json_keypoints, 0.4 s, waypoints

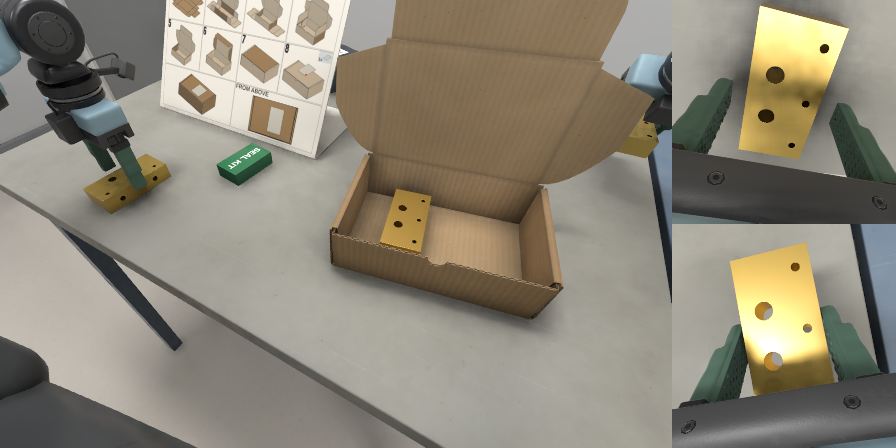R 818 -269 97, 55 -9 -83, -16 -99 0, 55. L 503 496 39, -2 0 -100, -25 -97 0, 77. Base. Head 19 47. Camera 215 26 369, 64 22 -73, 32 -95 0
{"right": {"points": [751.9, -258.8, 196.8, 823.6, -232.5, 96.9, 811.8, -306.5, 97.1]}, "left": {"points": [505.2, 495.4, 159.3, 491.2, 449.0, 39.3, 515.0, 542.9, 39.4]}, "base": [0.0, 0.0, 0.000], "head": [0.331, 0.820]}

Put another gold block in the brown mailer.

{"right": {"points": [751.4, -259.4, 198.4, 822.6, -238.3, 98.7, 812.3, -302.3, 98.8]}, "left": {"points": [504.8, 495.1, 139.3, 491.3, 449.0, 19.2, 514.9, 542.9, 19.5]}, "base": [0.1, 0.2, 0.000], "head": [0.314, 0.819]}
